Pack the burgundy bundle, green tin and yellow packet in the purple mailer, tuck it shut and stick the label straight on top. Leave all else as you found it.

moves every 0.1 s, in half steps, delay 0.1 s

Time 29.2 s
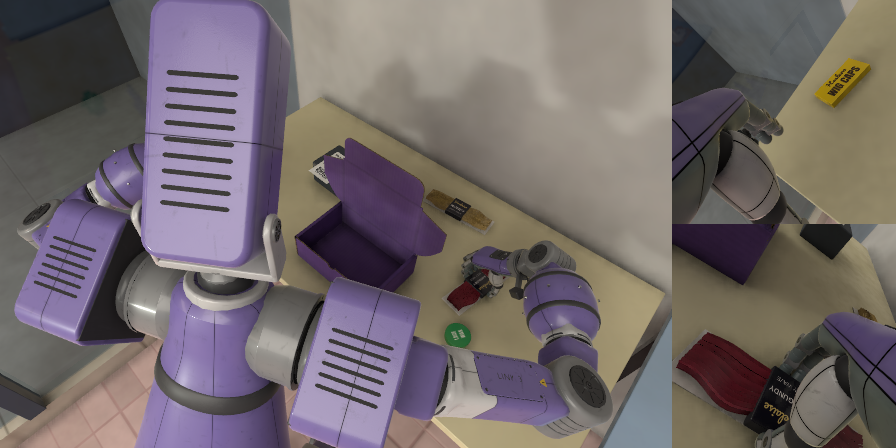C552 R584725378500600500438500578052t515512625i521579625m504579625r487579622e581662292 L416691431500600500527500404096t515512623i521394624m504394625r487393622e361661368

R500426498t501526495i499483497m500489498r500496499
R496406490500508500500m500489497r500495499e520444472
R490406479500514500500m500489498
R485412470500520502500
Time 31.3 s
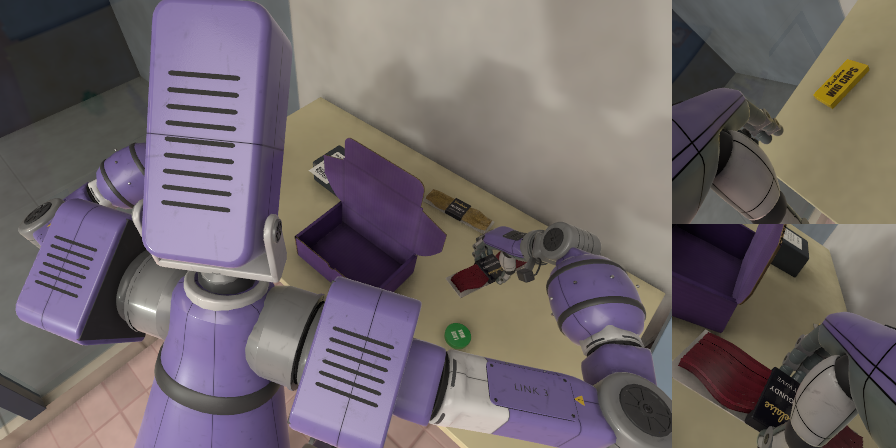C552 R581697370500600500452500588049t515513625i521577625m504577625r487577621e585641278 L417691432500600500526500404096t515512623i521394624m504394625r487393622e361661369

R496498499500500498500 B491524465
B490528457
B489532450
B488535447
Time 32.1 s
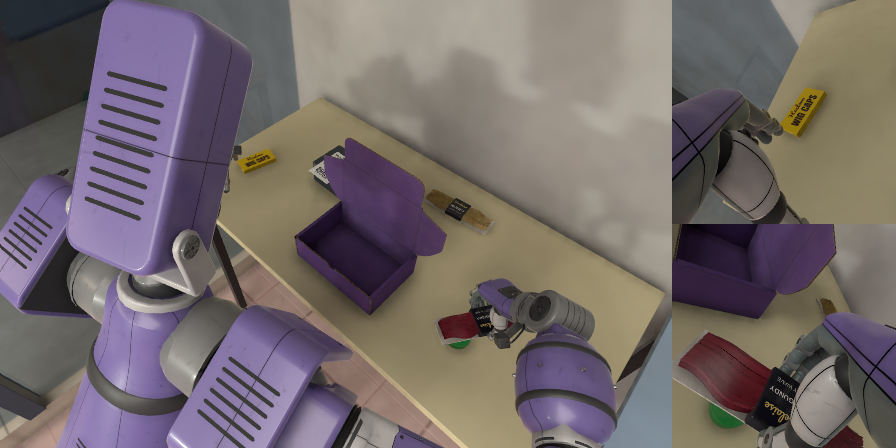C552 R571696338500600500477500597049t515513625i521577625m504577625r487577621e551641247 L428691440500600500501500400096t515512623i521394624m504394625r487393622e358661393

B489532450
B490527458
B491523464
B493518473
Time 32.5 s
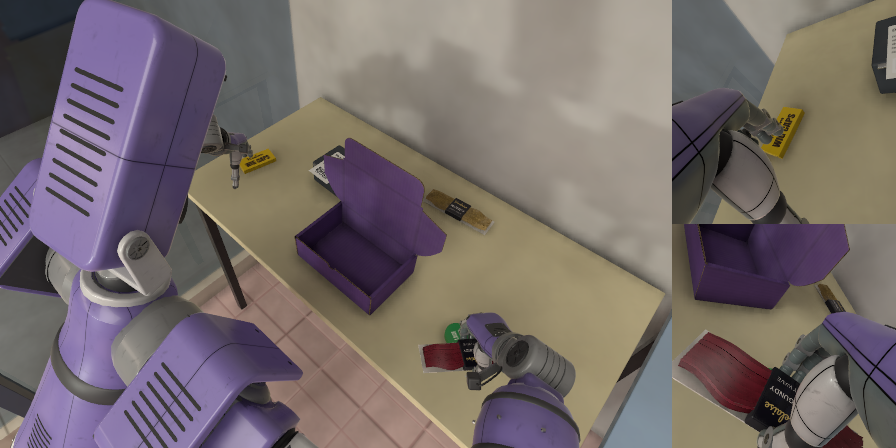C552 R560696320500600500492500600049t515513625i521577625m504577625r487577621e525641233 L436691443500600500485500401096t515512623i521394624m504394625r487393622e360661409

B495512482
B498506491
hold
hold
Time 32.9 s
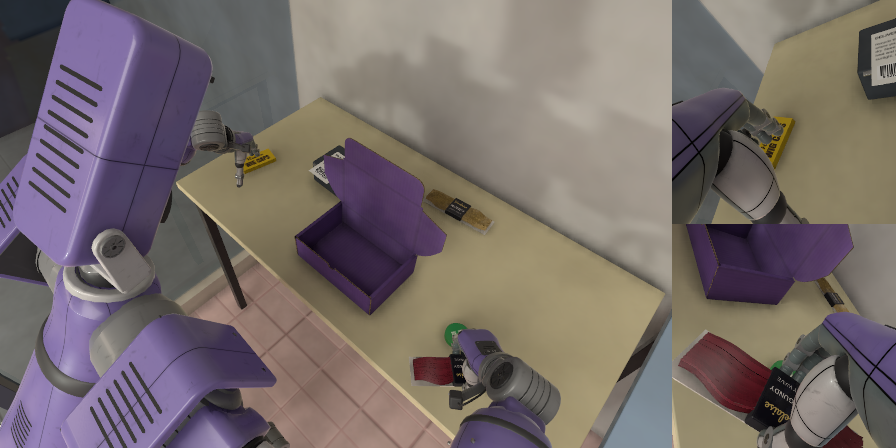C552 R557696315500600500497500600049t515513625i521577625m504577625r487577621e519641230 L438691444500600500480500402096t515512623i521394624m504394625r487393622e360661413

hold
hold
R474498539500510500500
R450500576500522500500
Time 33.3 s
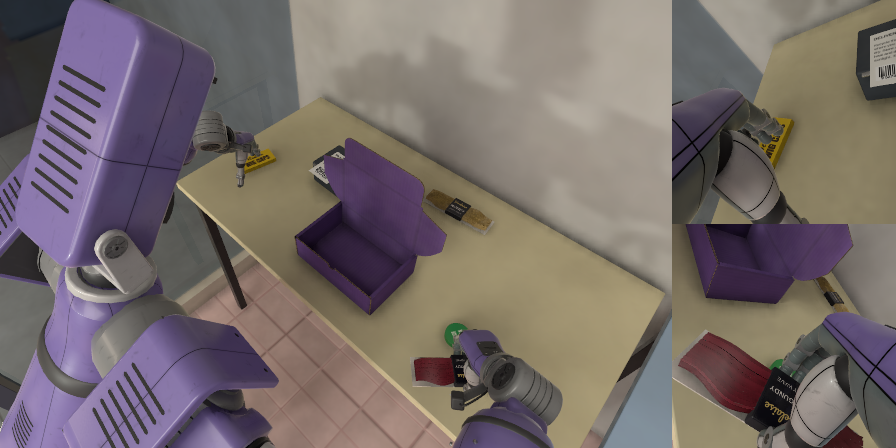C552 R557697316500600500498500600049t515513625i521577625m504577625r487577621e520643231 L439691444500600500480500402096t515512623i521394624m504394625r487393622e360661413

R439500594500526500500
R437498596500528500500
R439498594500528500500
R441498591502528500500
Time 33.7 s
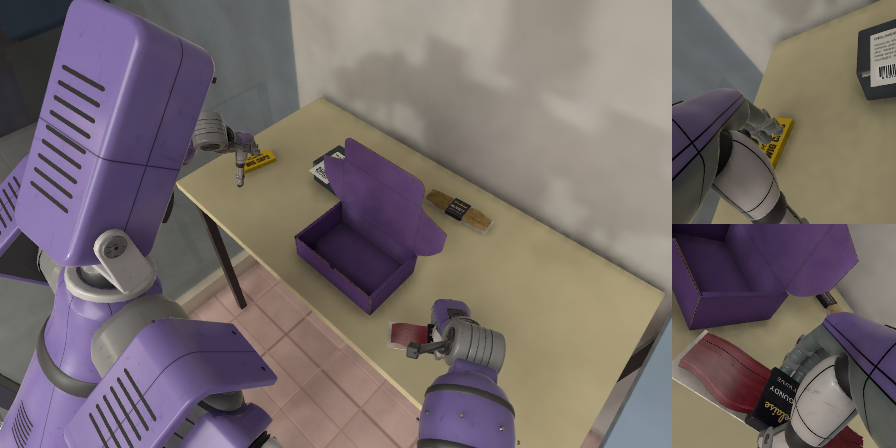C552 R544697335500600499517501599049t515513625i521577625m504577625r487577621e523654241 L438691444500600500480500402096t515512623i521394624m504394625r487393622e360661413

R437498594502528500500
R441498591500526500500
R437500594500526500500
R439500594500528500500
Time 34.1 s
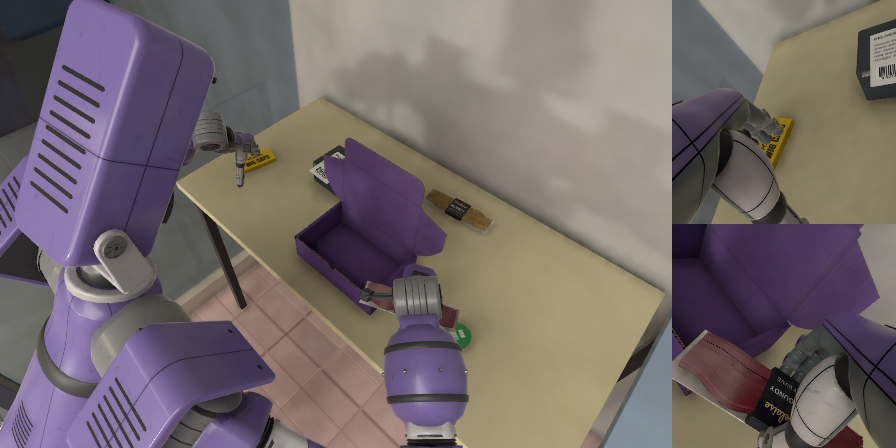C552 R532697355500600499536501593049t515513625i521577625m504577625r487577621e526667262 L439691444500600500480500402096t515512623i521394624m504394625r487393622e360661413

R439498592502528498500
R439498592502526498500
R441500591500526500500e476522622
R441500591500526500500e470512621
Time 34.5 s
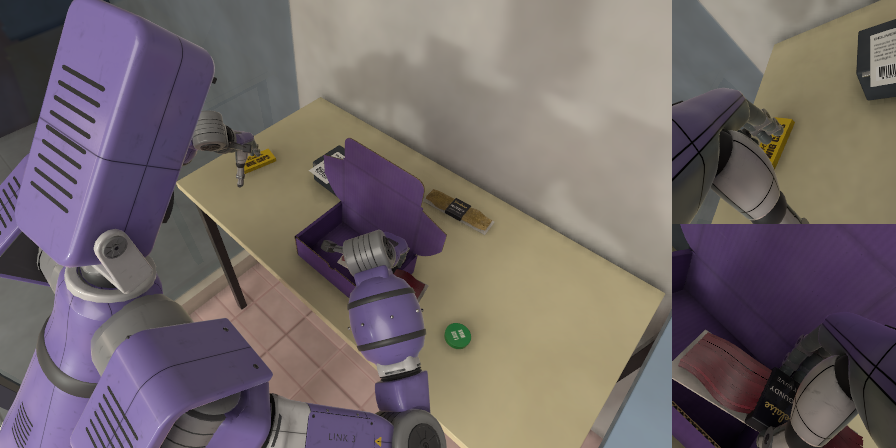C552 R520697372500600500552500585049t515513625i521577625m504577625r487577621e523674281 L439691444500600500480500402096t515512623i521394624m504394625r487393622e360661413

R441498591500526500500e462506618
R444506585500524500500
R464542553500516500500
R487582518
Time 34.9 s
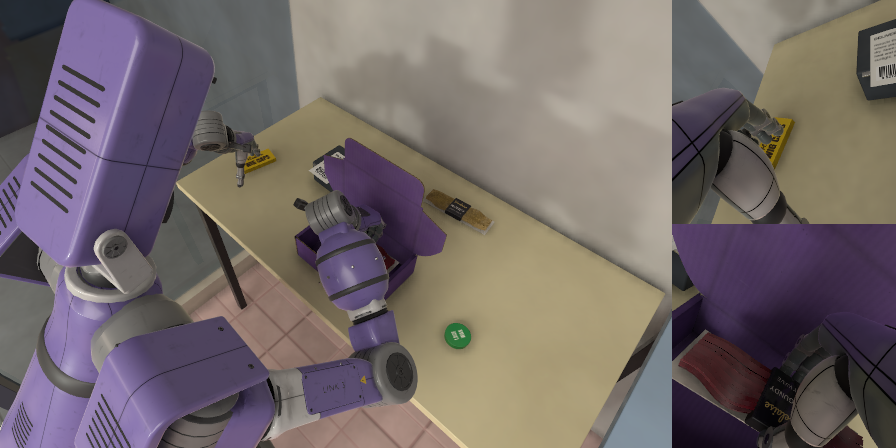C552 R508697391499600499567501574049t515513625i521577625m504577625r487577621e515676306 L438691444500600500480500402096t515512623i521394624m504394625r487393622e360661413

R500604500
R501600496502498500500e485532470
R499580496e490522475
R502558498t499520497i500489499m500493499r501498500
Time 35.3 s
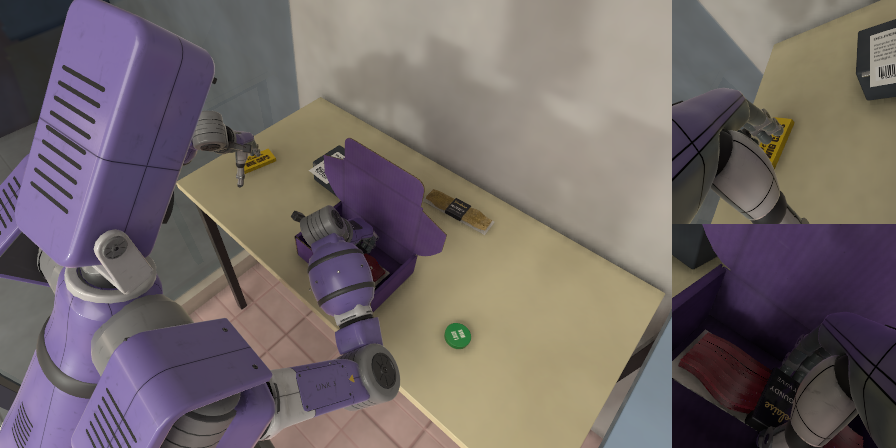C552 R506718394500600499569501572049t515513625i521577625m504577625r487577621e510684304 L439691444500600500480500402096t515512623i521394624m504394625r487393622e360661413

R502530498t500507500i500496500m500498500r500499500
Rt500499500i500501500m500501500r500501500
Rt500499500i500501500
Rt500499500i500502500m500502500r500502500
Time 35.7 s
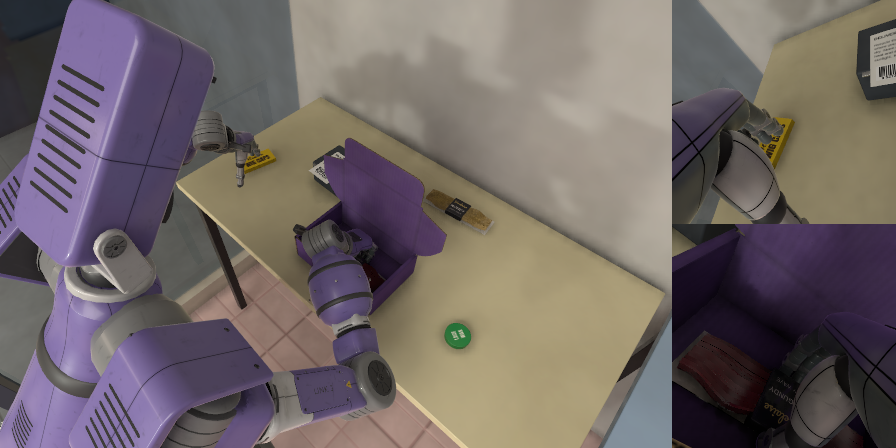C552 R506723393500600500569500572054t515510625i521579626m504578626r487578622e509685302 L439691444500600500480500402096t515512623i521394624m504394625r487393622e360661413

Rt500499500i500502500m500502500r500502500
Rt500497500i500505500m500506500r500507500
Rt500494500i500508500m500508500r500509500
Rt500496500i500506500
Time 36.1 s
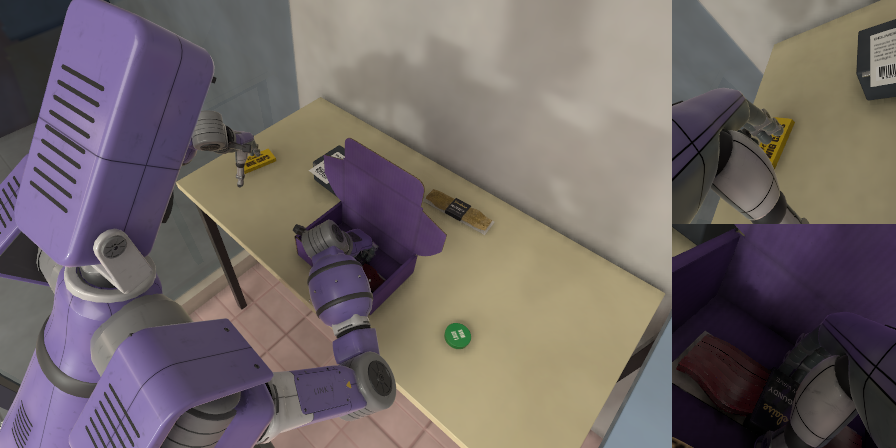C552 R506723393500600500569500572061t515507625i521583626m504583626r487583622e509685302 L438691444500600500480500402096t515512623i521394624m504394625r487393622e360661413

Rt500499500
R500492500t500501500
R500456502
R500414502t500501500 L499502504500498500500t500498501i500502501m500503500r500503500
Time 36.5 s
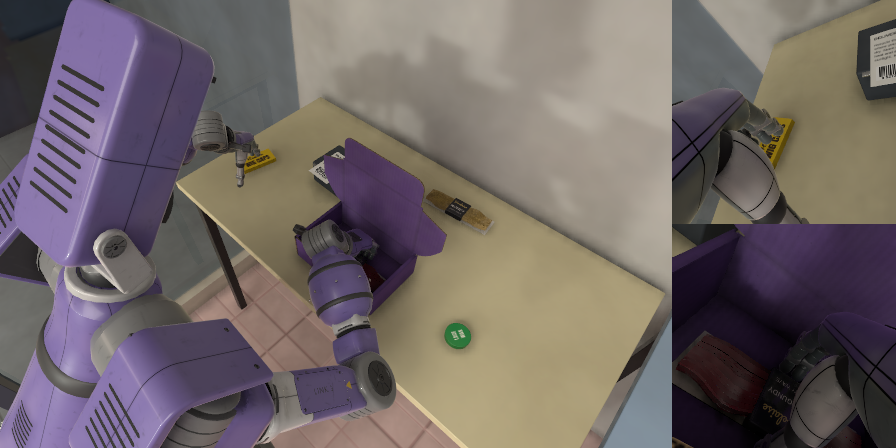C552 R506722393500600500569500572068t515505625i521587626m504588626r487588622e510684303 L439691444500600500480500402096t515512623i521394624m504394625r487393622e360661413

R500394500 L495510529500486500500t500492501i500508501m500508500r500508500
R503398495t500497500i500504500m500504500r500504500e524460524 L491520556500472500500t500494501i500506501m500500501r500506500
R523414482t500494500i500507500m500507500r500507500 L490524571500466500500t500486503i500508502m500505500r500507500
R544442462 L490526573500466500500t500498500i500501500m500502500r500502500
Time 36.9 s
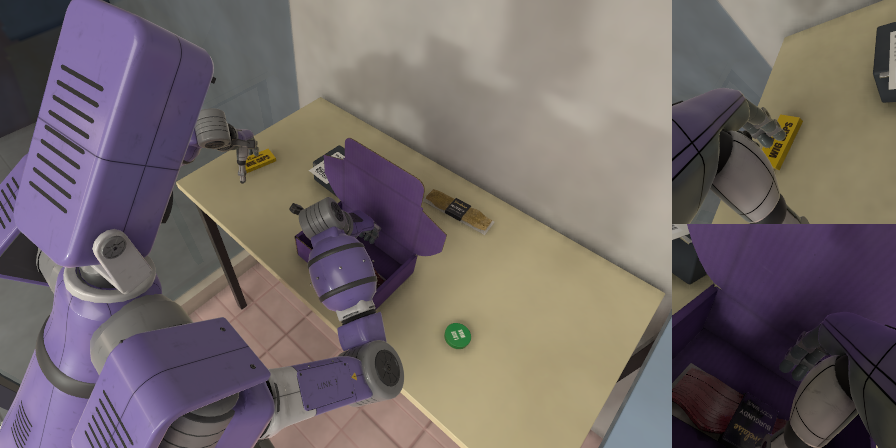C552 R507703393500600500569500572069t515505625i521588626m504589626r487589622e513679307 L438693450500600500490500400091t515506624i521401626m504398626r488400622e363663413

R561478443500500500500 L490524571502466500500t500498499i500503499m500503499r500504500
R573504430 L490524571502464500500m500504500
R577518428500498498500 L490524571502464500500i500501500m500505500
R580518425500496498500e527488400 L491526575502464500500t500486501i500508501m500505500
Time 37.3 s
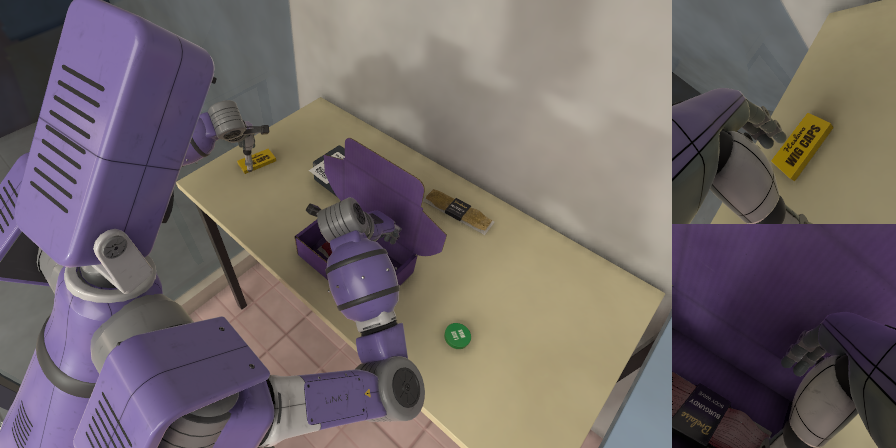C552 R520697380500600501569499572080t514499625i521594626m504595626r487595622e521676291 L435698467500600499519499402082t515501624i521405625m504403625r488405622e373667414

R580518425e523482401 L489526575502464500500t499500500i500501500m500502500
R579518428e515482408 L490524571502466502500t500503500
R579518429e509480413 L490524573502466502500
R583518431 L490522569502466500500
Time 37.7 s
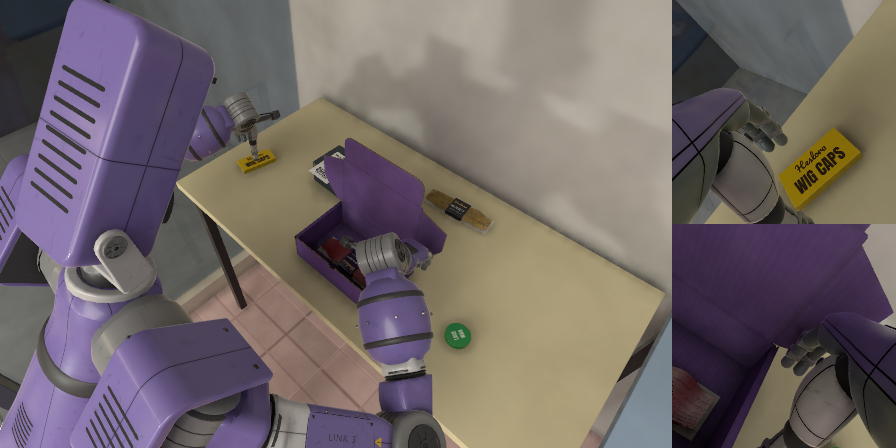C552 R537701365501600500568499574080t514499625i521594626m504595626r487595622e525672271 L433704482500600499543499410078t515499625i521407625m504406625r488405622e385667416

R584518435500502500500 L493514542502478500500
R584518437 L496504515
R586518436498502502500
R583516443
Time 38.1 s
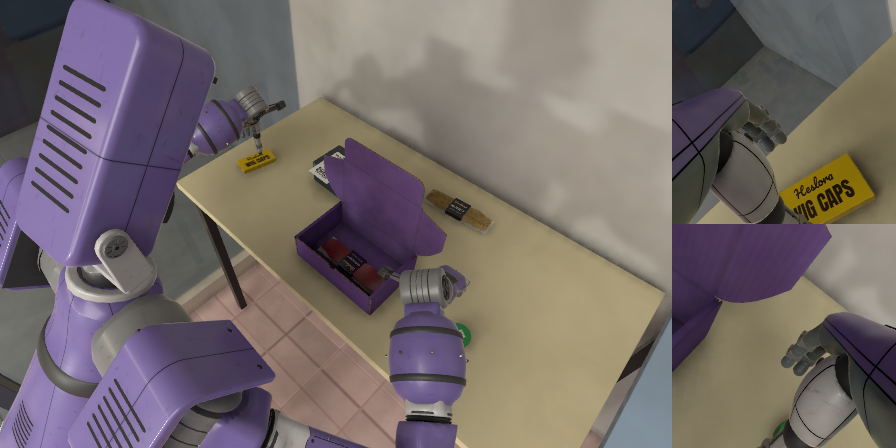C552 R553704353501600500568499573080t515499625i521594626m504595626r487595622e525668260 L432707490500600499555499416080t515501625i521406625m504406625r488405622e390666417

R553510466500502500500
R522504486
hold
L500500500
